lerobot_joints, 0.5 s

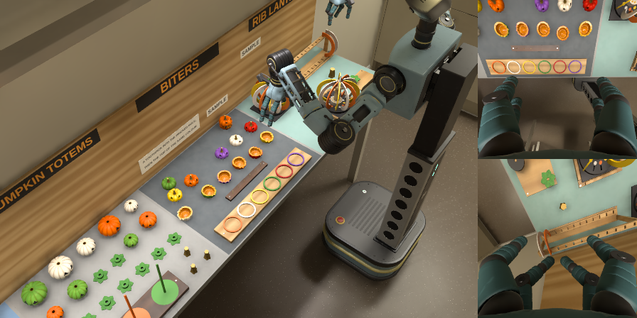R joints 108 46 -101 82 102 -94 -36, 537 -258 290, -1 1 -100, 32 95 1, 87, tips 19 -52 131, 19 51 131, -19 12 131, -19 -12 131. L joints -63 83 90 112 98 -116 107, 338 458 340, 0 0 -100, 0 -100 0, 112, tips 19 66 131, 19 -66 131, -19 -66 131, -19 66 131. Torso joints 739. Base. Camera -385 1499 1514, 44 -50 -75, -76 -64 -2
{"right_j1.pos": 107.6, "right_j2.pos": 45.9, "right_j3.pos": -100.6, "right_j4.pos": 81.9, "right_j5.pos": 102.4, "right_j6.pos": -93.6, "right_j7.pos": -35.9, "right_grip.pos": 78, "right_thumb_x.pos": 18.6, "right_thumb_y.pos": -51.8, "right_thumb_z.pos": 130.7, "right_index_x.pos": 18.6, "right_index_y.pos": 51.4, "right_index_z.pos": 131.2, "right_middle_x.pos": -18.6, "right_middle_y.pos": 12.3, "right_middle_z.pos": 131.0, "right_ring_x.pos": -18.6, "right_ring_y.pos": -12.5, "right_ring_z.pos": 130.8, "left_j1.pos": -62.9, "left_j2.pos": 83.3, "left_j3.pos": 89.8, "left_j4.pos": 112.2, "left_j5.pos": 97.8, "left_j6.pos": -115.5, "left_j7.pos": 107.2, "left_grip.pos": 100, "left_thumb_x.pos": 18.6, "left_thumb_y.pos": 66.1, "left_thumb_z.pos": 131.1, "left_index_x.pos": 18.6, "left_index_y.pos": -66.1, "left_index_z.pos": 131.0, "left_middle_x.pos": -18.6, "left_middle_y.pos": -66.1, "left_middle_z.pos": 131.0, "left_ring_x.pos": -18.6, "left_ring_y.pos": 66.1, "left_ring_z.pos": 131.1, "t1.pos": 738.7, "forward.pos": 0.0, "left.pos": 0.0, "turn_left.pos": 0.0}

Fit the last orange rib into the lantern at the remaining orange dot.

{"right_j1.pos": 98.2, "right_j2.pos": 47.0, "right_j3.pos": -104.8, "right_j4.pos": 73.4, "right_j5.pos": 97.9, "right_j6.pos": -83.0, "right_j7.pos": -65.6, "right_grip.pos": 78, "right_thumb_x.pos": 18.7, "right_thumb_y.pos": -51.8, "right_thumb_z.pos": 130.7, "right_index_x.pos": 18.6, "right_index_y.pos": 51.4, "right_index_z.pos": 131.1, "right_middle_x.pos": -18.6, "right_middle_y.pos": 12.5, "right_middle_z.pos": 131.0, "right_ring_x.pos": -18.6, "right_ring_y.pos": -12.4, "right_ring_z.pos": 130.8, "left_j1.pos": -62.9, "left_j2.pos": 83.2, "left_j3.pos": 89.7, "left_j4.pos": 112.2, "left_j5.pos": 97.8, "left_j6.pos": -115.5, "left_j7.pos": 107.2, "left_grip.pos": 100, "left_thumb_x.pos": 18.6, "left_thumb_y.pos": 66.0, "left_thumb_z.pos": 131.1, "left_index_x.pos": 18.6, "left_index_y.pos": -66.1, "left_index_z.pos": 131.0, "left_middle_x.pos": -18.6, "left_middle_y.pos": -66.1, "left_middle_z.pos": 131.0, "left_ring_x.pos": -18.6, "left_ring_y.pos": 66.1, "left_ring_z.pos": 131.1, "t1.pos": 739.0, "forward.pos": 0.0, "left.pos": 0.1, "turn_left.pos": 0.0}
